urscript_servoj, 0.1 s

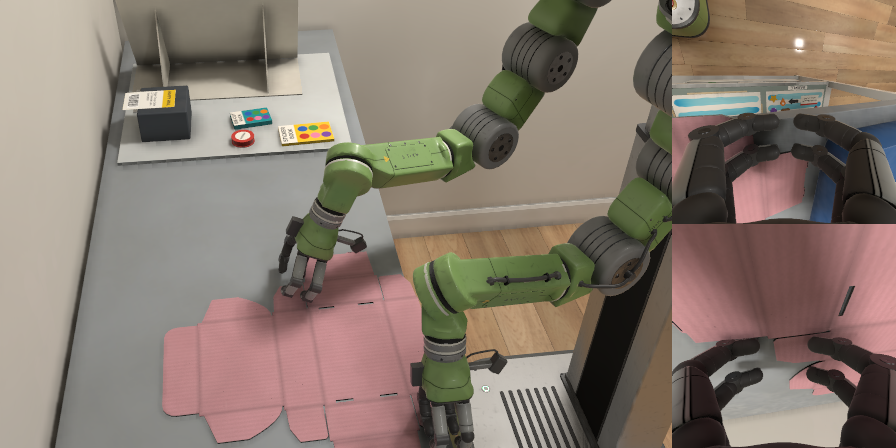R joints -26 26 2 76 146 95 89, 624 50 11, 42 11 -90, -1 99 12, 47, tips 18 -31 130, 18 32 131, -18 32 131, -18 -32 131. L joints 19 -16 44 80 117 126 22, 425 404 6, 0 34 -94, -1 94 34, 13, tips 18 17 131, 18 -13 129, -18 -12 128, -18 16 131. Torso joints 710. Base. Camera 668 1069 987, -9 -77 -63, -99 12 0
servoj([-0.4622, 0.4541, 0.0432, 1.3296, 2.5542, 1.6588, 1.5481]) # right
rq_move(161) # right
set_thumb([0.018, -0.031, 0.130]) # right
set_index([0.018, 0.032, 0.131]) # right
set_middle([-0.018, 0.032, 0.131]) # right
set_ring([-0.018, -0.032, 0.131]) # right
servoj([0.3356, -0.2760, 0.7599, 1.4043, 2.0346, 2.1976, 0.3904]) # left
rq_move(228) # left
set_thumb([0.018, 0.017, 0.131]) # left
set_index([0.018, -0.013, 0.129]) # left
set_middle([-0.018, -0.012, 0.128]) # left
set_ring([-0.018, 0.016, 0.131]) # left
set_torso([0.710])
set_base([0.000, 0.000, 0.0000])

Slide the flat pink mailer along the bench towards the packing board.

servoj([-0.4031, 0.4023, 0.0636, 1.3850, 2.5700, 1.6850, 1.4773]) # right
rq_move(158) # right
set_thumb([0.018, -0.032, 0.132]) # right
servoj([0.2449, -0.2984, 0.7648, 1.4141, 1.9910, 2.2424, 0.4441]) # left
rq_move(208) # left
set_thumb([0.018, 0.019, 0.131]) # left
set_index([0.018, -0.023, 0.131]) # left
set_middle([-0.018, -0.023, 0.131]) # left
set_ring([-0.018, 0.020, 0.131]) # left
set_base([0.000, 0.000, -0.0004])
